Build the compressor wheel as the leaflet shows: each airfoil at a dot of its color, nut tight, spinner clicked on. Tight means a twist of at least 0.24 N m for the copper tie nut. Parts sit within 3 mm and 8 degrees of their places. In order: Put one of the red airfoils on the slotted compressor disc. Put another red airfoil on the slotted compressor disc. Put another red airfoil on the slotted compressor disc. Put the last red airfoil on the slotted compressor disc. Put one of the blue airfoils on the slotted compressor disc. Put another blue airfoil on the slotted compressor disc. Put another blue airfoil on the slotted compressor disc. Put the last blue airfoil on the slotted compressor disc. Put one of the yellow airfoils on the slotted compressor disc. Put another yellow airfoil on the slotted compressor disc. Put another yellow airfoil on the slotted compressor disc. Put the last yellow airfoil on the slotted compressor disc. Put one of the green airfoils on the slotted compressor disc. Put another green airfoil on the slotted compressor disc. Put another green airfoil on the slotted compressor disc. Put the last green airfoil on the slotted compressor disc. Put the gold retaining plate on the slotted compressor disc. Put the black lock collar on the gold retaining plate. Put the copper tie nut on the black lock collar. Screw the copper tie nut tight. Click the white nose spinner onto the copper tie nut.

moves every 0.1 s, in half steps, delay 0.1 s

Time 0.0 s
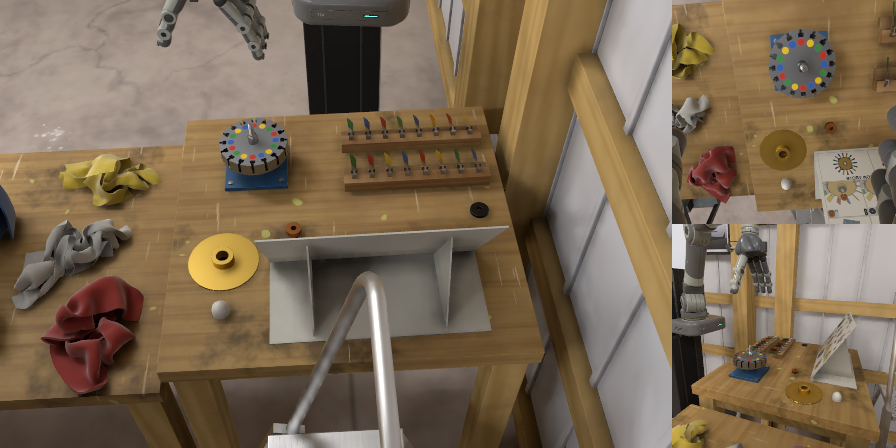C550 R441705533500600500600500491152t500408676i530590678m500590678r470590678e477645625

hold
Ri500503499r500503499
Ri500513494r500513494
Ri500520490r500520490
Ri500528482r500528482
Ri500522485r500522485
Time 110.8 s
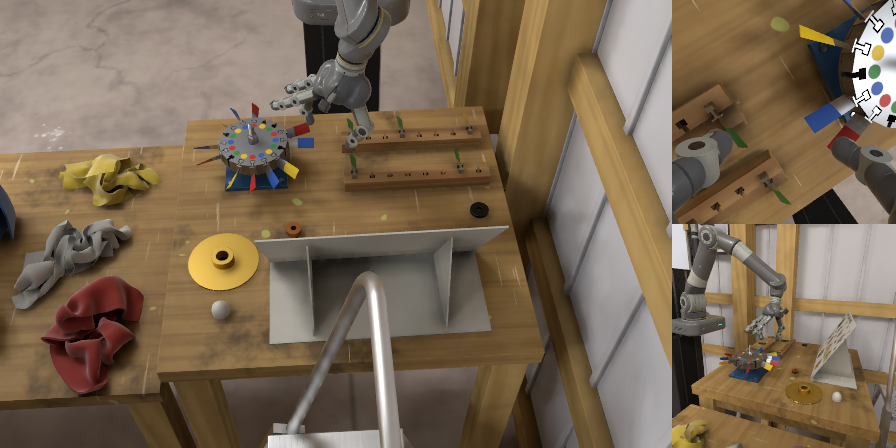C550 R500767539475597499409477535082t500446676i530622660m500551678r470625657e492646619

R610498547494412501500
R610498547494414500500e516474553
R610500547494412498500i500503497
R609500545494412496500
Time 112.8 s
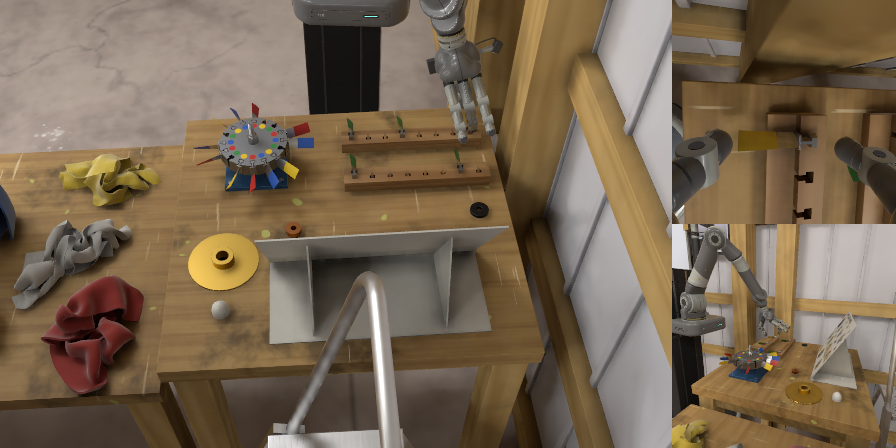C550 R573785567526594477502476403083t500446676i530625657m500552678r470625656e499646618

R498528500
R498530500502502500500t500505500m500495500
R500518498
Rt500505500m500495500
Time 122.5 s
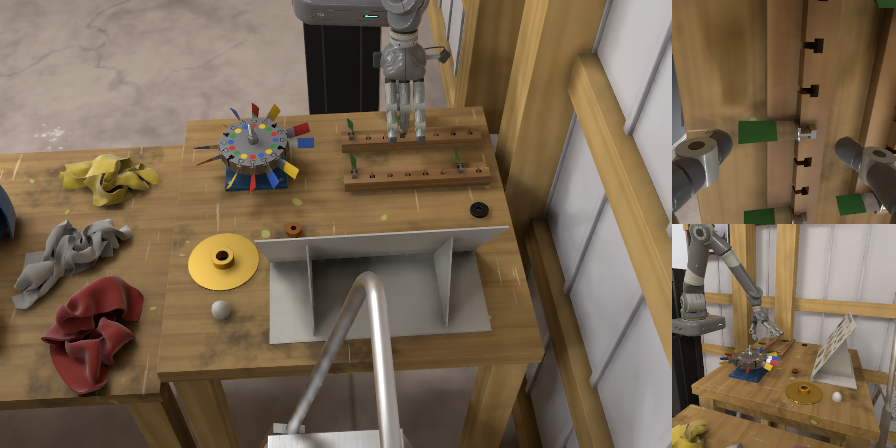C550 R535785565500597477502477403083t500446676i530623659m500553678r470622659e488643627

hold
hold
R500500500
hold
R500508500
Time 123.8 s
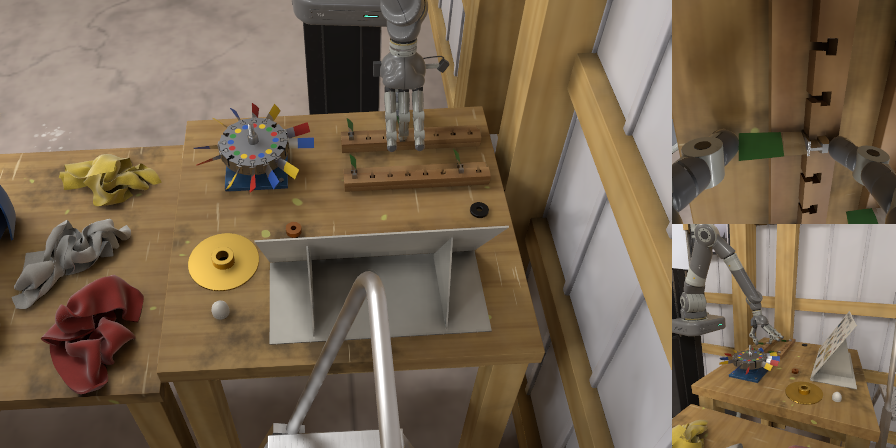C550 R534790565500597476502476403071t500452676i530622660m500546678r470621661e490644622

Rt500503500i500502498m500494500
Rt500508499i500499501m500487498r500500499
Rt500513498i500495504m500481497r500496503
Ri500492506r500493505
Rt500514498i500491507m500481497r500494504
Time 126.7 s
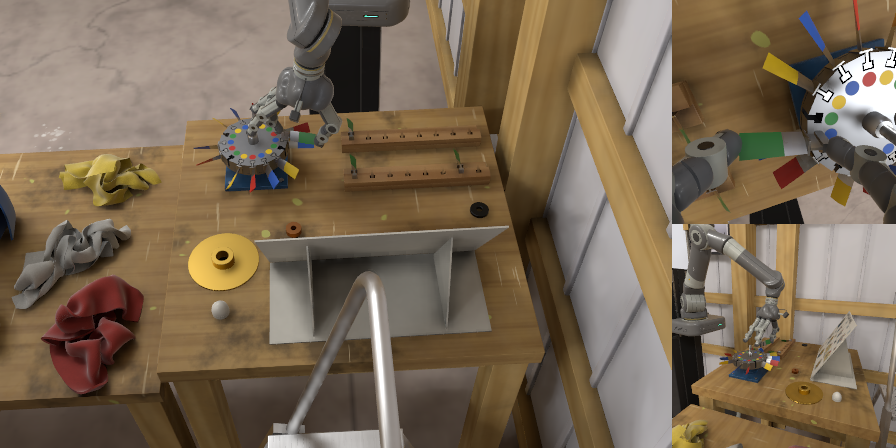C550 R475767533484598508407482533067t500454676i530595676m500545678r470607671e475653613

hold
R500502500
hold
hold
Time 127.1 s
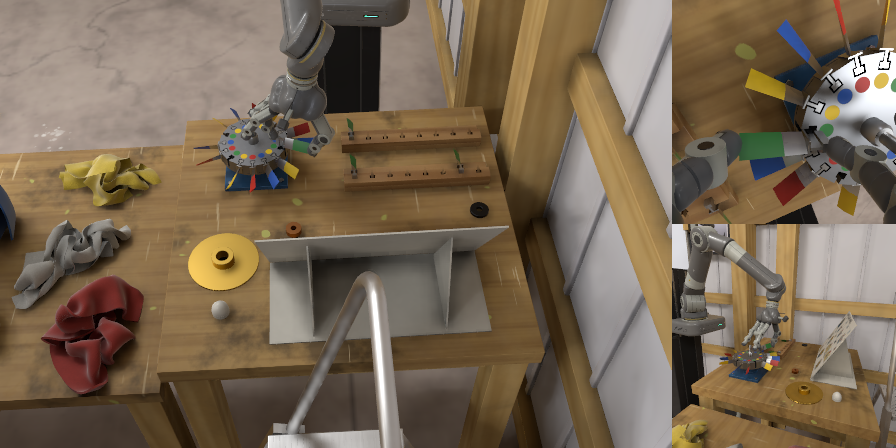C550 R474770532484598508408482536067t500454676i530595676m500545678r470607671e475653612

R502510500
R502520500502498500500
R502524500
R500520500
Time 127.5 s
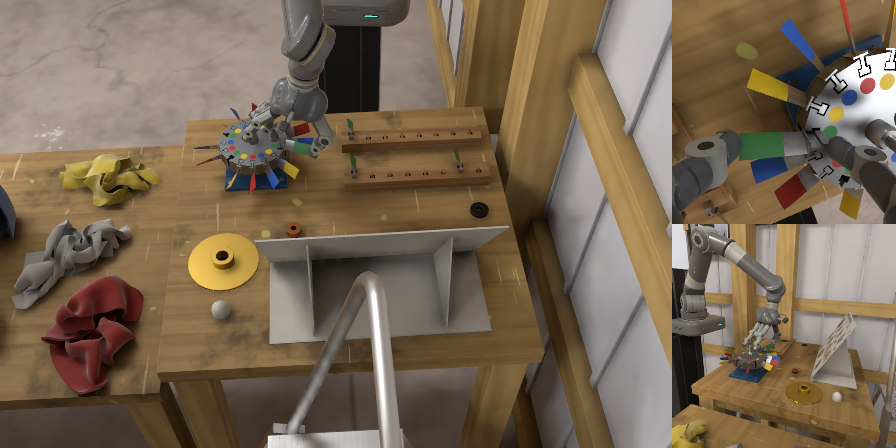C550 R475773532484598508408482535068t500454676i530595676m500545678r470607671e474655610

R502512500
hold
R500500500
hold
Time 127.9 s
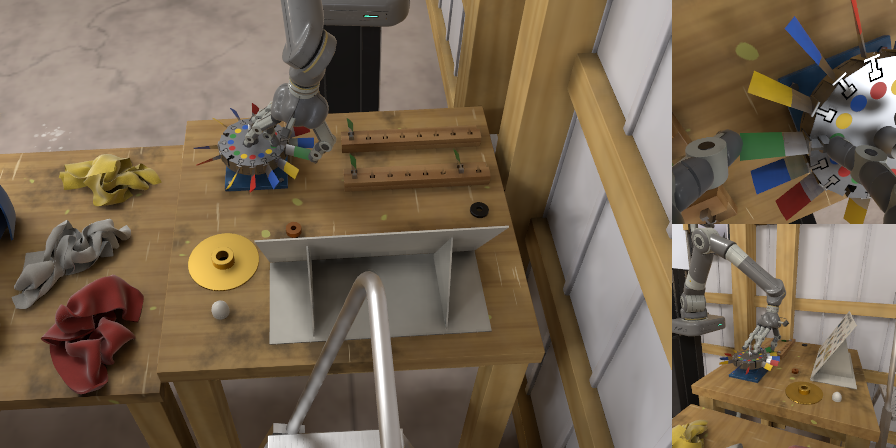C550 R475775532484598508408482535068t500454676i530595676m500545678r470607671e474655610

Rt500509499m500485498
Rt500503500m500495500
Rt500499500m500501500
Rt500498500m500502500
Rt500497500m500503500
Rt500496500m500503500
Rt500496500i500512494r500507495
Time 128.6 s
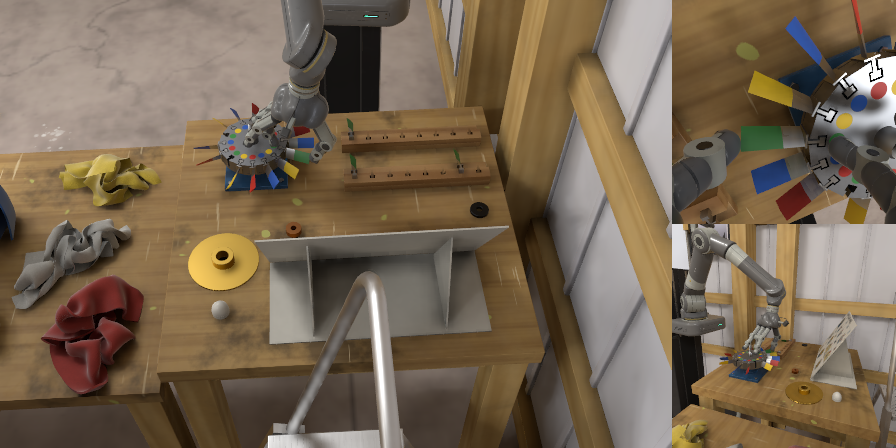C550 R475775532484598508408482535073t500452676i530595676m500548678r470607671e474655610

Ri500517491
Rt500498500i500517490r500513490
Ri500516489
Ri500513490r500509493
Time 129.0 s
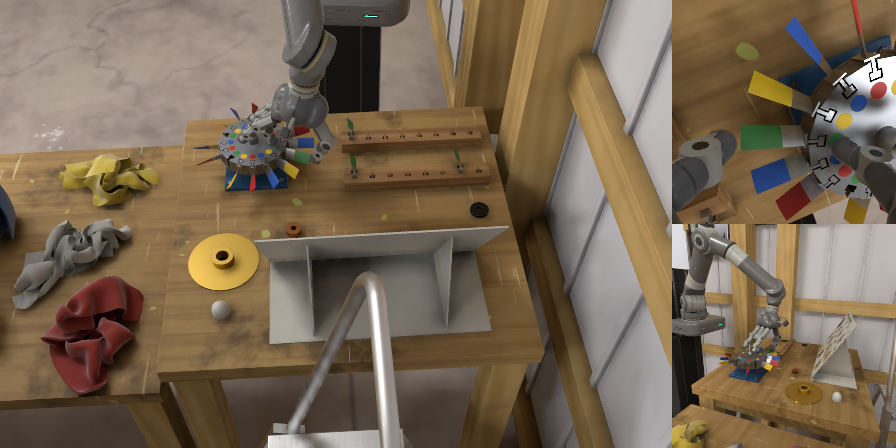C550 R475775532484598508408482535078t500449676i530611667m500550678r470616665e474655610

Ri500510492
Ri500507495r500505496
R502496500t500497500m500502499
R506480500500498500500
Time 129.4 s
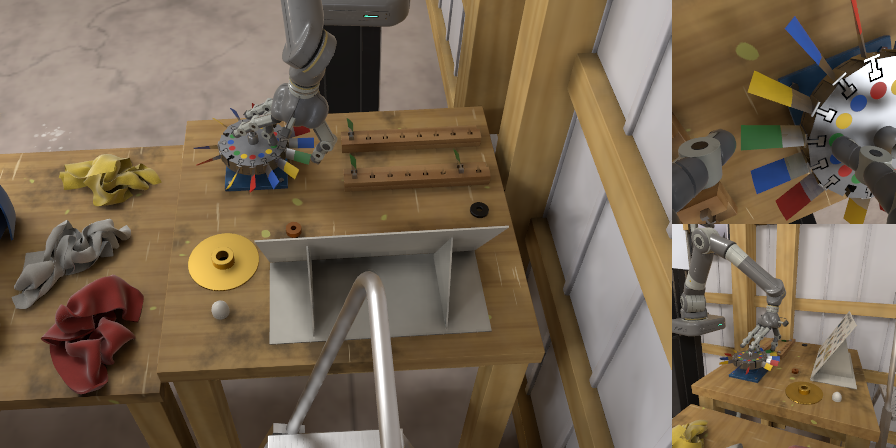C550 R475775532484598508408482535079t500448676i530625657m500550678r470623659e474655610

R518462500500492500500m500502500r500502498
R548464502500472502500
R578474505500452502500
R604484507500436502500r500503497e527484514
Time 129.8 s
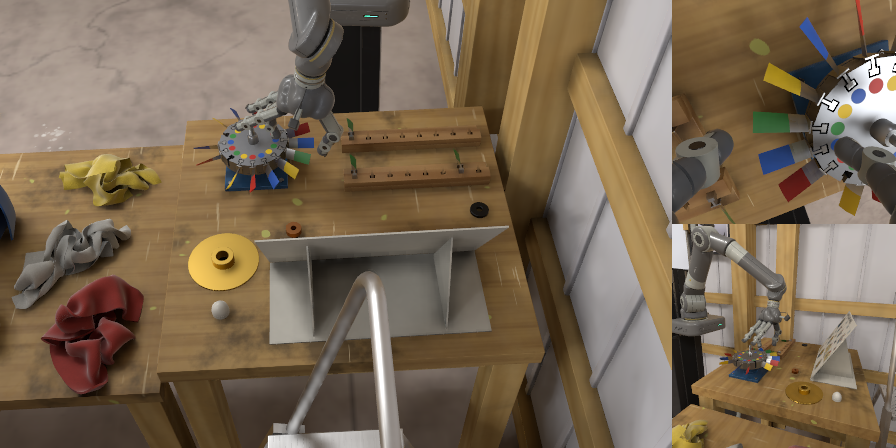C550 R482769533482598505404481521083t500446676i530625657m500553678r470623659e479651614

R620488508500426502500e527488510
R624494508500422502500e530490506
R626498509498422502500e528494502
R626500509498422500500
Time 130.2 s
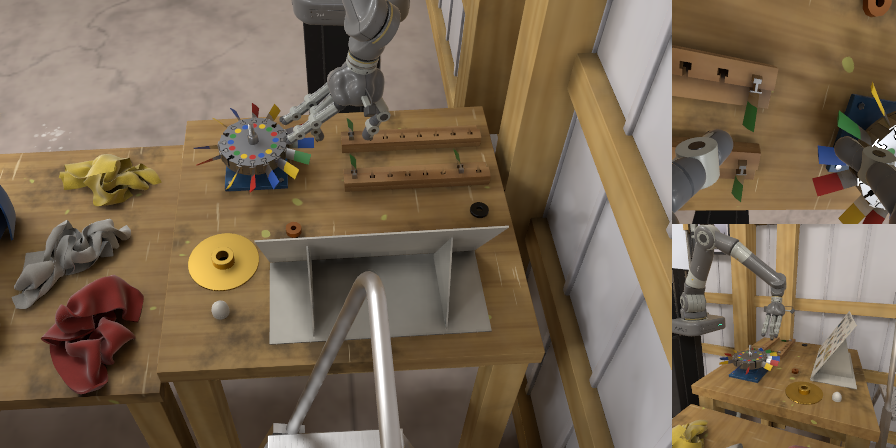C550 R508766534480598494409479465083t500446676i530625657m500553678r470622659e485649615

R624500508498422500500
R622502510498422500500
R622506508498422500500
R616522508498428498500e513522465
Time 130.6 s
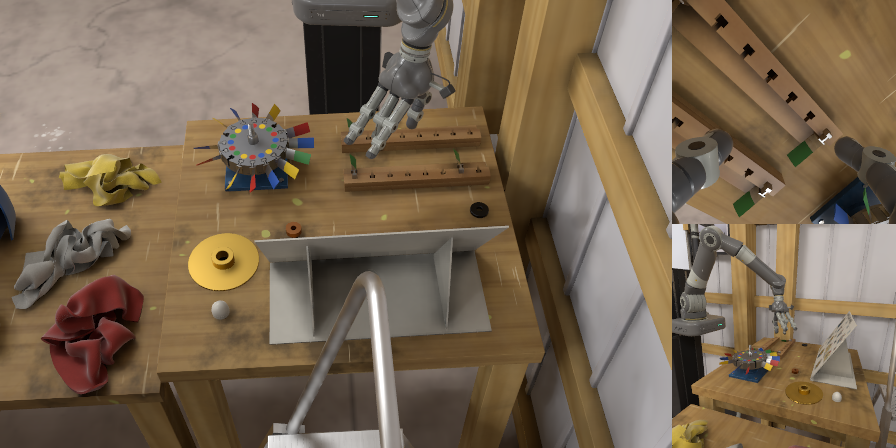C550 R536767535487597482446478419083t500446676i530625657m500553678r470622659e491650612

R608540507498432498500
R594556504498440498500
R582562505498450498500
R552558502500466498500
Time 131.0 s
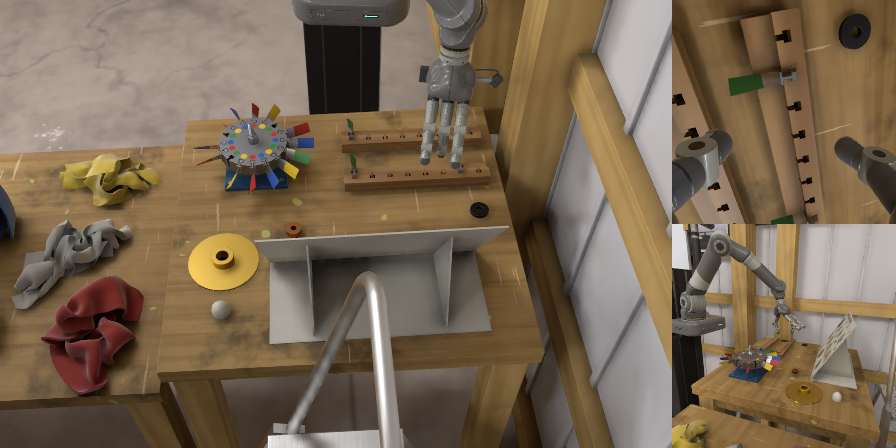C550 R559776537497597477491477403083t500446676i530625657m500553678r470622659e496658602

R522546500500484498500
R504526500498496498500
R500508502
hold
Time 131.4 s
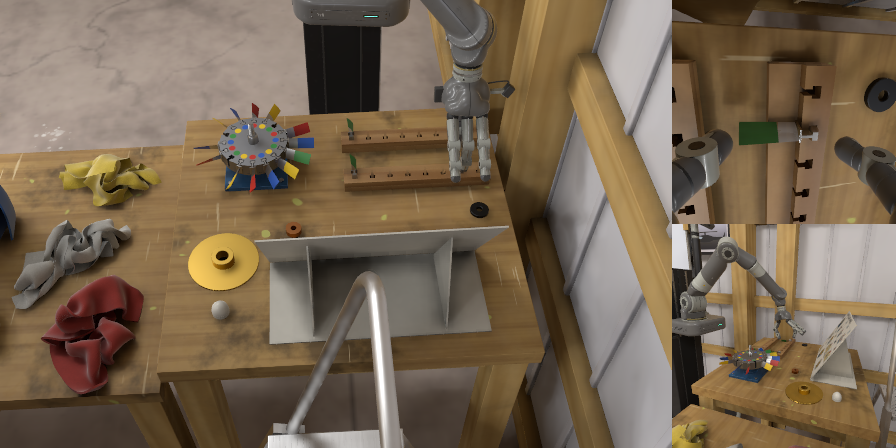C550 R565785537500597477503477403083t500446676i530625657m500552678r470622659e497661598

hold
hold
hold
R498520498
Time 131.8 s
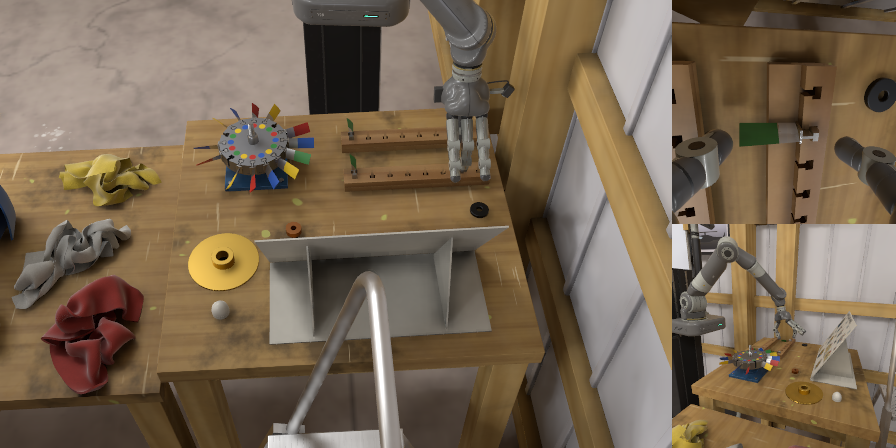C550 R565785537501597476503476403083t500446676i530625657m500553678r470622659e497661598

R496536498502502500500t500504500m500496500r500502498e500522478
R498530498t500505500m500495500
Rt500505500m500495500
R500500502t500505500m500495500
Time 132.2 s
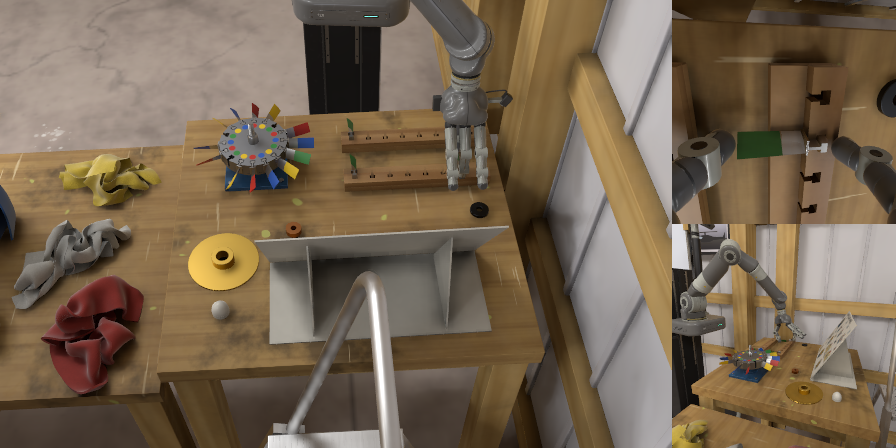C550 R564790536500597478502478403075t500449676i530625657m500548678r470621660e497664595

R500500500t500505500m500495500
Rt500505500m500499500
Rt500502500m500497500
Rt500505500i500498502m500492499r500501499
Ri500496504m500491499r500499501
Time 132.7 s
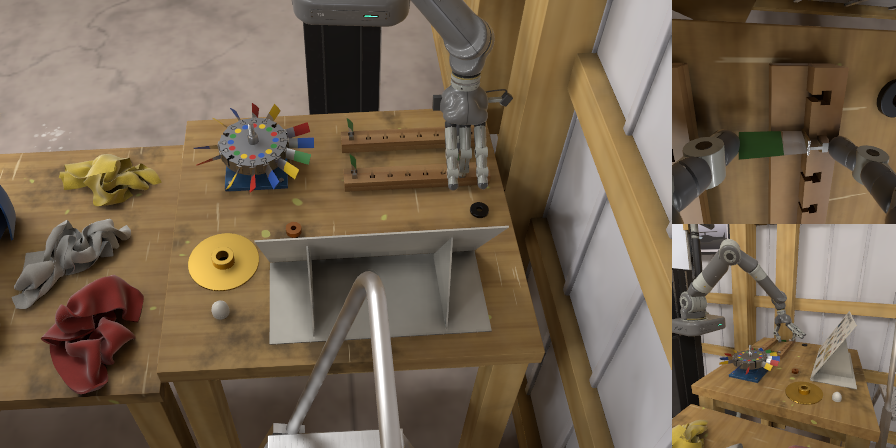C550 R564790536500597477502477403071t500452676i530624658m500547678r470621661e497664595

Ri500494505m500490499r500498502
Rt500506499r500498502
Rt500508499i500495504m500490499r500497502
Rt500509499i500494505m500489499r500496503
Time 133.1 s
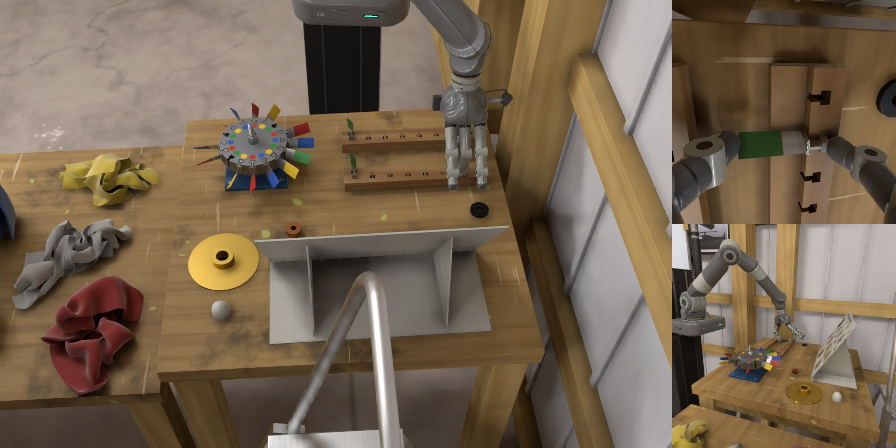C550 R564790536500597477502477403069t500452676i530618662m500545678r470618663e497664595

Rt500509499i500493505m500487498r500497502
R500496496506500502500t500510499m500486498r500499500
R500492494514500503500t500511499m500485498r500500499
R500492496t500512498i500495503m500484497r500501499
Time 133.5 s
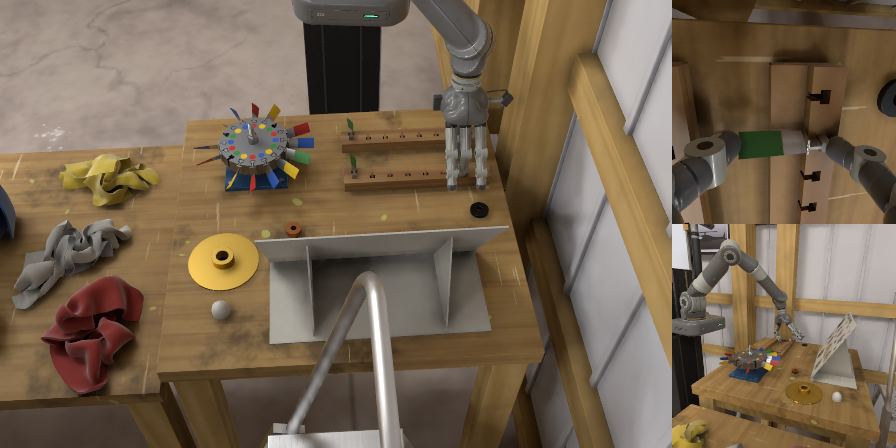C550 R564789536499599483502483401068t500453676i530611668m500544678r470608670e497666594

Rt500513498i500493505m500482497r500502499
R500496500t500514498i500492505m500482497r500502498
R500496500
R500494500r500501499
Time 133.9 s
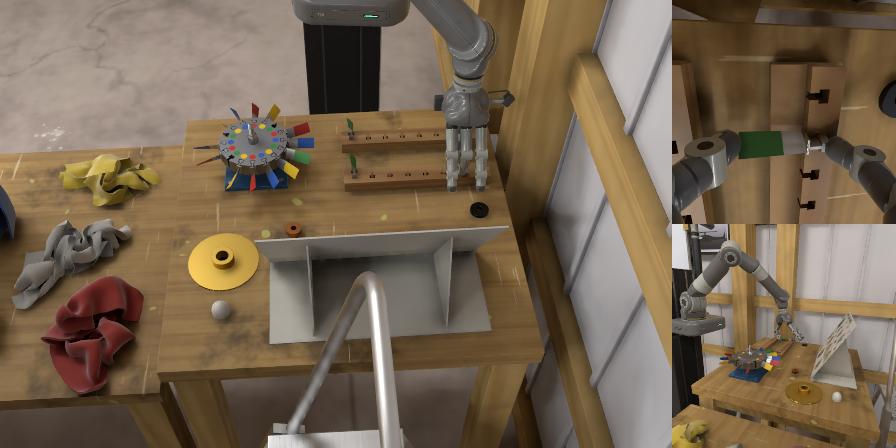C550 R564788536499599483502483401067t500453676i530603673m500544678r470606672e497666594

R500490500i500497501
R500482498i500496502
R498472498
R494454500500498500500i500496502r500504497
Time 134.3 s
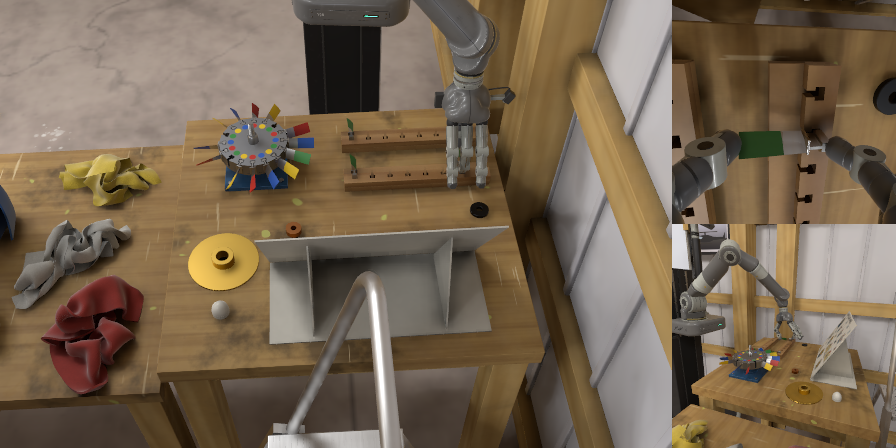C550 R564783536499599483502483401067t500453676i530599675m500544678r470604673e496664595

R484440501502492500500
R454436496500476500500
R424440492500462500500i500498501m500481497e430472540
R403448490502452500500e414480541
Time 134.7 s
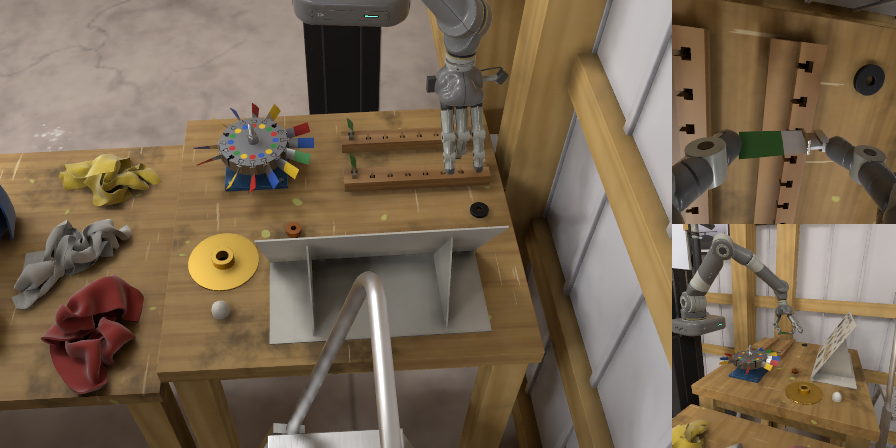C550 R555771535502598483519483403067t500453676i530597676m500544678r470602674e487657604

R393458487502446500500e410488541
R389476489502442500500e409500535
R383492488500440500500e407512528
R381500486500440500500e408522524
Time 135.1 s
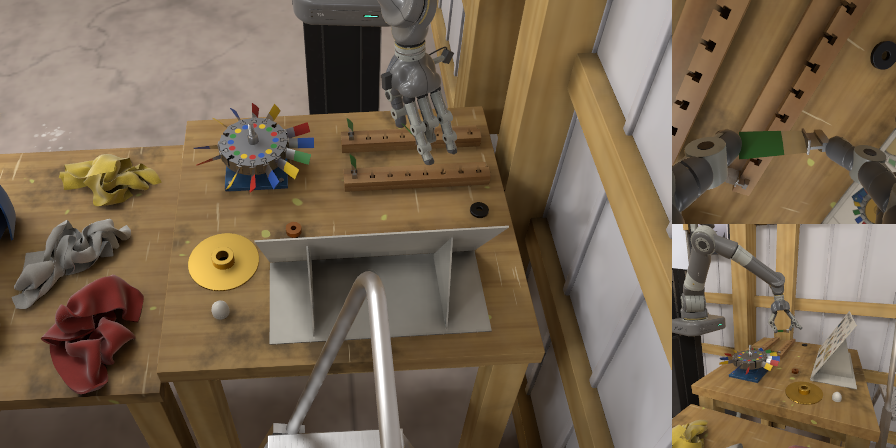C550 R527765532510598485563482424067t500453676i530596676m500544678r470602674e467656612

R381502486502440500500e408536518
R385500486502442502500e410544515
R387500487502442502500
R389500487500442502500
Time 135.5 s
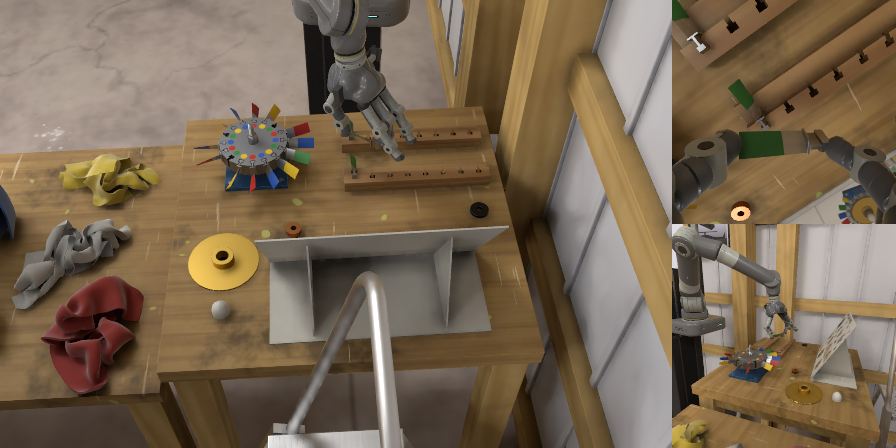C550 R505765530514599491588483455067t500453676i530596676m500545678r470602674e447665617

R391502487500444500500
R389502487502444500500e451538508
R387502487502442502500e460538503
R389502487500442502500e470532499
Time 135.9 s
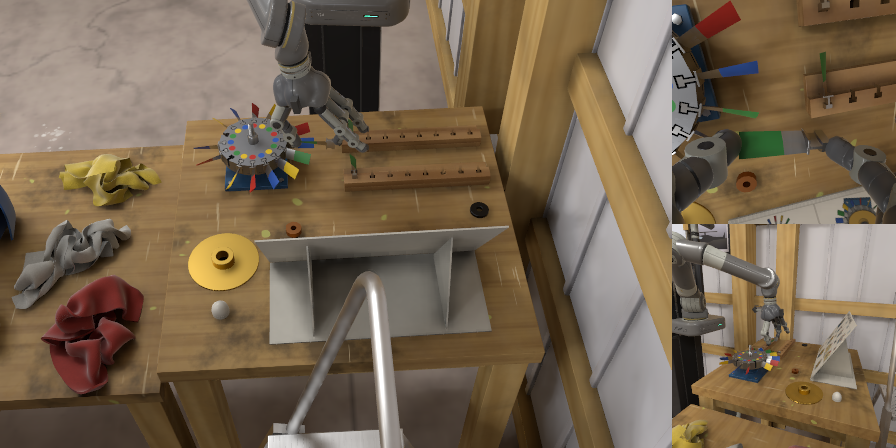C550 R477765527517598499598483503067t500453676i530596676m500545678r470602674e436673619

R391500487500442502500e478528496
R393500487500442502500e485526491
R391504487500444502500e487528485
R391504485500442502500e484540481
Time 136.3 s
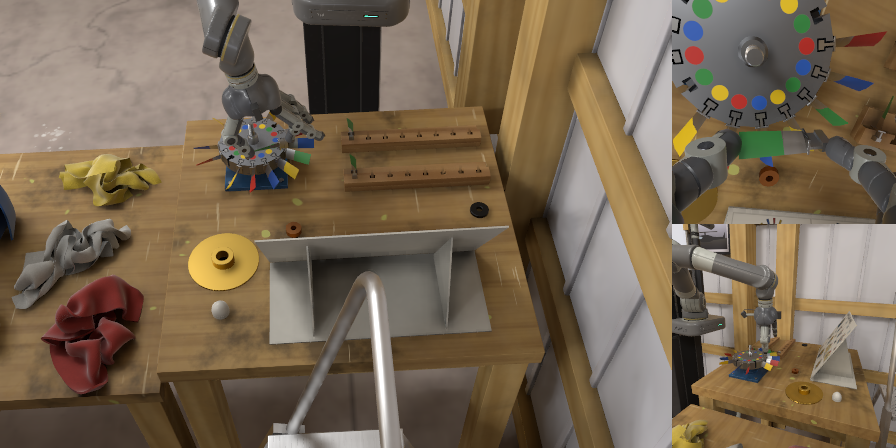C550 R456765525517598505590483540067t500453676i530596676m500545678r470602674e431679618

R397506487502446502500e486544477
R407508488502452502500e496532476
R439516491500466504500e502520480
R470526494500482504500
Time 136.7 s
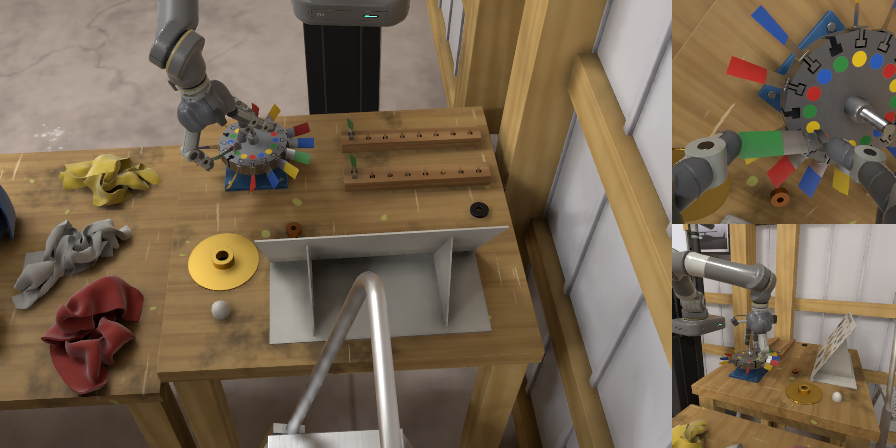C550 R436767523514598511570482569067t500453676i530596676m500545678r470602674e429687614

R490520497
R498508498500498502500
R500500500
hold
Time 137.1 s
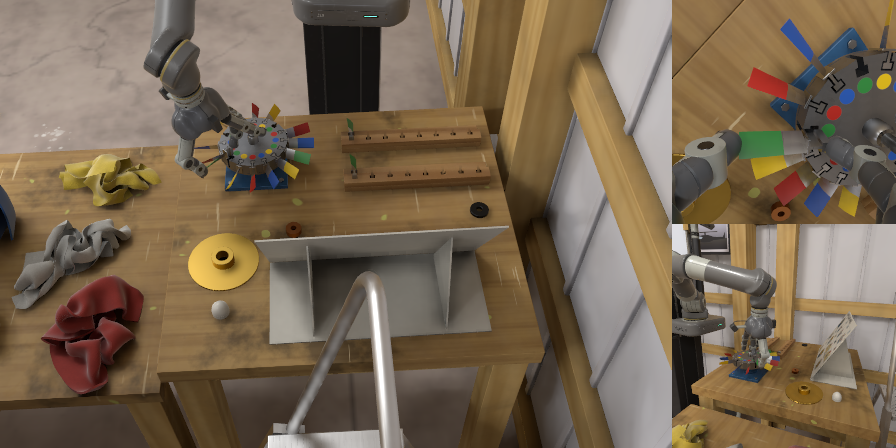C550 R434770523513599511568483571067t500453676i530596676m500545678r470602674e429689613

hold
R502506500
R502516498
R502522498500500498500
R502522500
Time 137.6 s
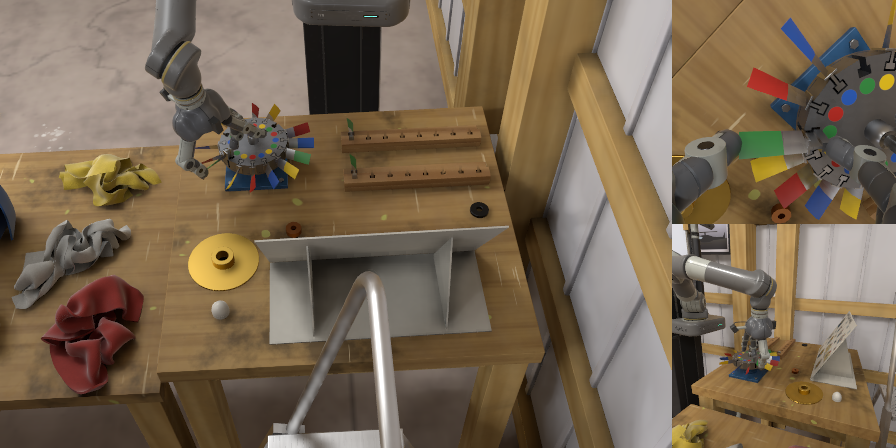C550 R435772523513599511568483571067t500453676i530596676m500545678r470602674e428690613

R500514500
R500506500
hold
hold
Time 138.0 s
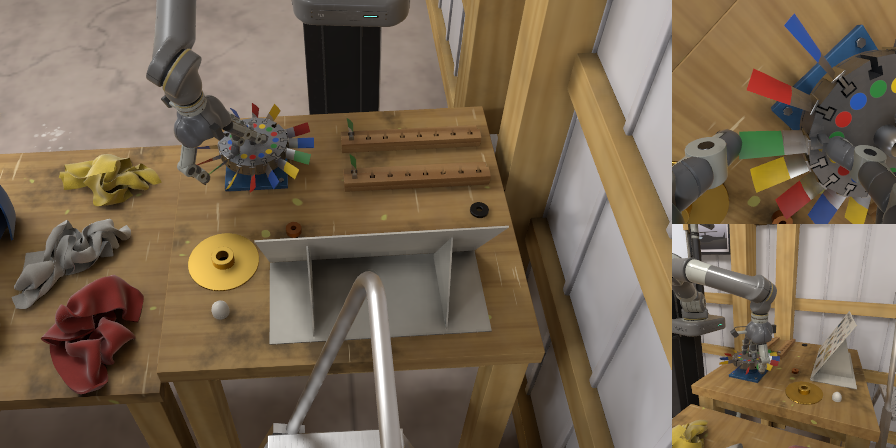C550 R435775523514598511568483571067t500454676i530596676m500545678r470602674e428691612

Rt500508499m500488498r500504498
Rt500501500m500498500r500501500
Rt500499500m500501500
Rt500497500m500502500
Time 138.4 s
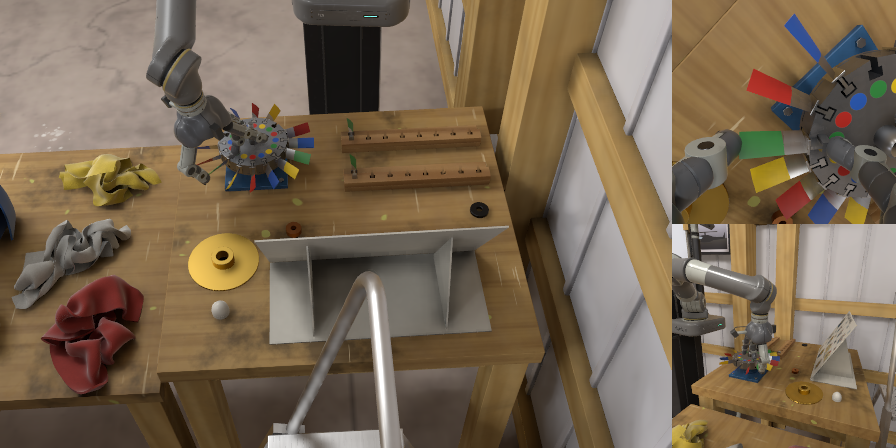C550 R435775523514598511568483571069t500453676i530596676m500546678r470603673e428691612

Rt500496500m500503500
Rt500496500m500504500
Ri500511494r500510494
Ri500517490m500502500r500516489
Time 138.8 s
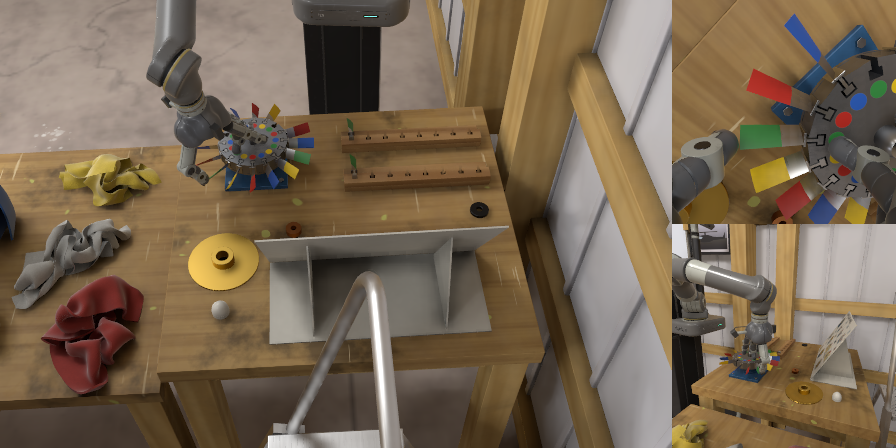C550 R435775523514598511568483571076t500449676i530596676m500549678r470600675e428691612

Ri500522486r500519486
Ri500516489
Ri500513490r500509493
hold
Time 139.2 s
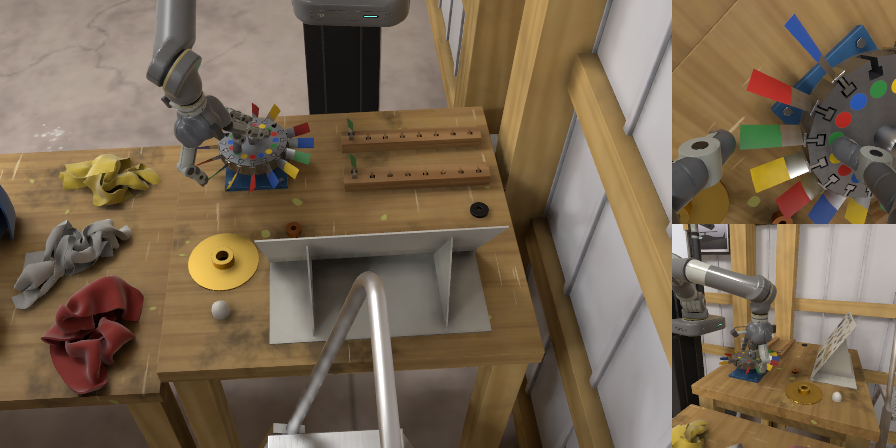C550 R435775523514598511568483571078t500448676i530618663m500550678r470614666e428691612

Ri500505496
R502492500500502500500t500497500m500503500r500505496
R502472498500506500500i500501499r500505496
R514458499500518500500m500502500r500505496
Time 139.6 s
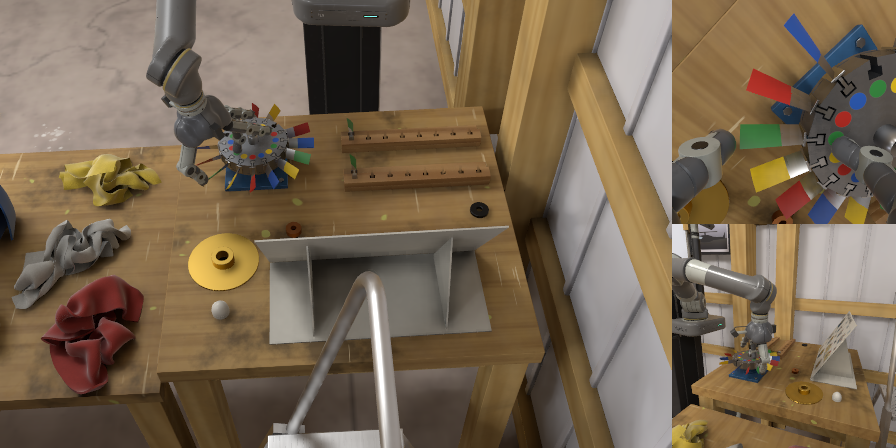C550 R435774523514598511569483571080t500447676i530625657m500551678r470619662e428689613

R544460506502542500500r500505495e500476520
R567468514502562500500i500503497e500466528
R575476516502570498500e519440532
R577480516500572498500e544418530
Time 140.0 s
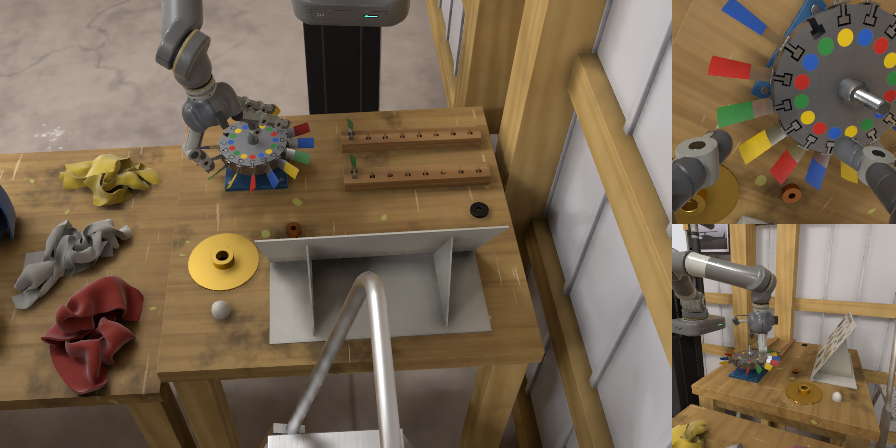C550 R445766524517598506589482542082t500446676i530622660m500552678r470624658e430680618

R579486515500574498500e564406527
R583494515500578496500e584402523
R583498517500578496500e601404520
R581498517498576496500e611412519
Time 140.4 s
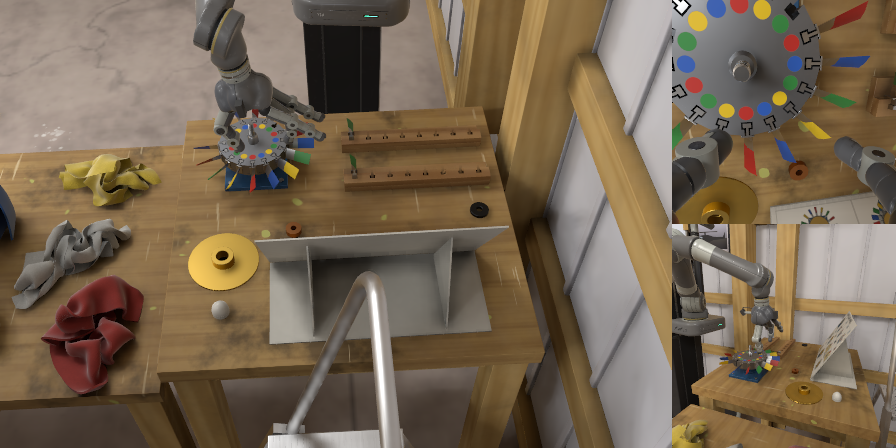C550 R464764527519598497597481485083t500446676i530622659m500552678r470625657e449660623

R579498515498574498500e609428519
R575502514498574498500e603444519
R573504514498570498500e587458519
R571512514498566498500
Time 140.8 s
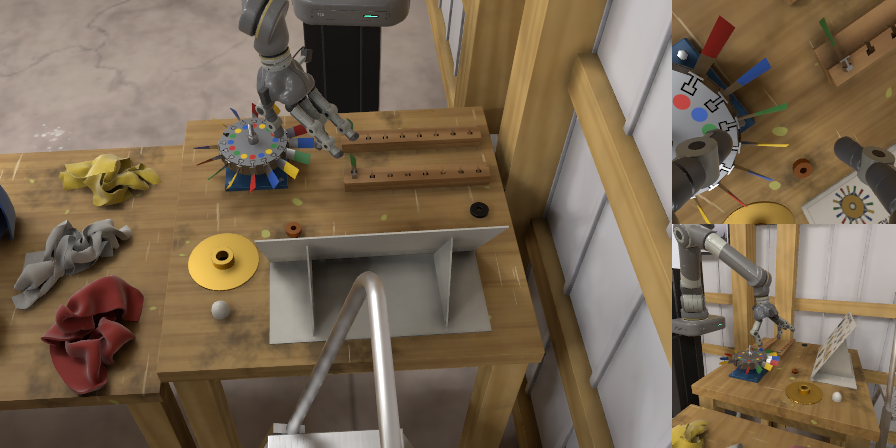C550 R481764530515598486573480435083t500446676i530622659m500552678r470625657e471647626

R565528513498560498500
R563538511498558498500
R561542509498556500500
R559548509498552500500
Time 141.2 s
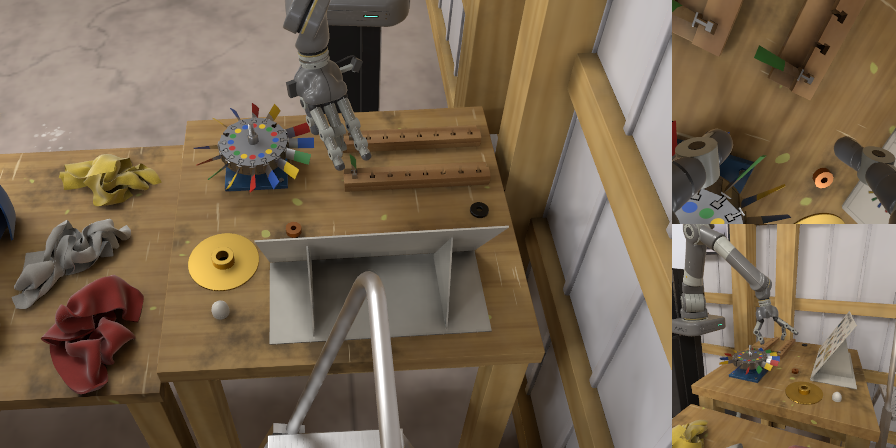C550 R495771532508598480535478409083t500446676i530622659m500552678r470625656e482644625

R555552511498550500500
R540552507498536500500
R524546504498520500500
R508530503500508500500
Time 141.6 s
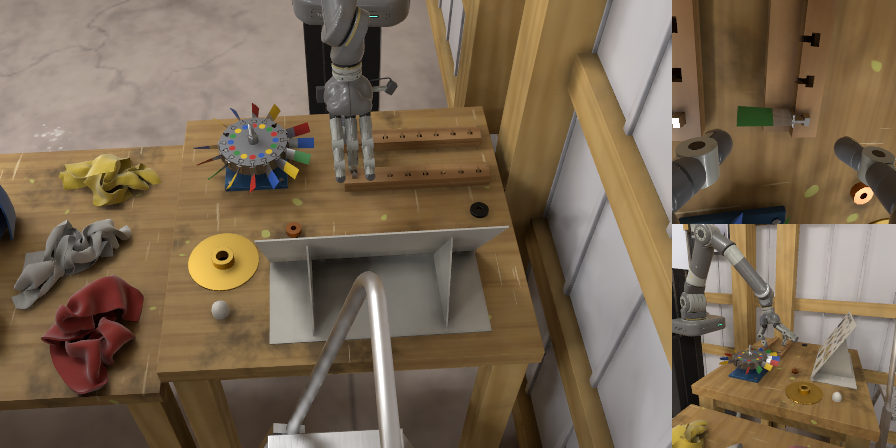C550 R506782534501597477504477403083t500446676i530622659m500552678r470625656e491646619

R502510500500502500500
hold
hold
R500520502
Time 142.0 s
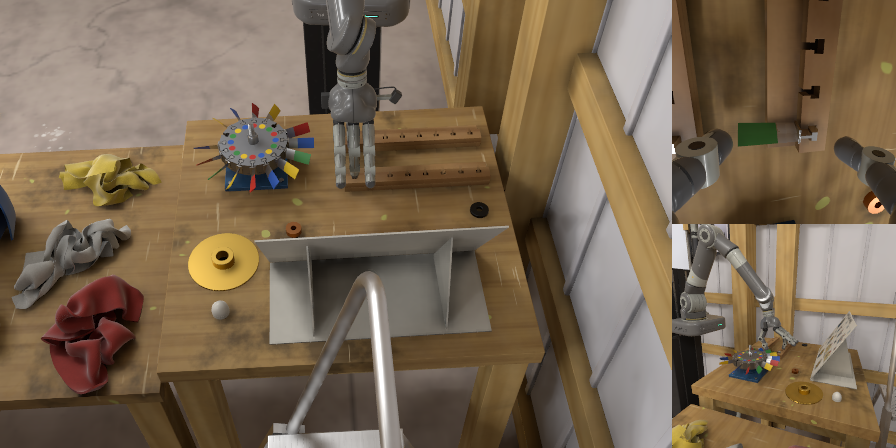C550 R506784534501597477502477403083t500446676i530622659m500552678r470625657e491647618

R500536502t500504500i500502498m500496500
R500528500t500505500m500495500
R500510502498500502500
R500502502t500505500i500503497m500495500
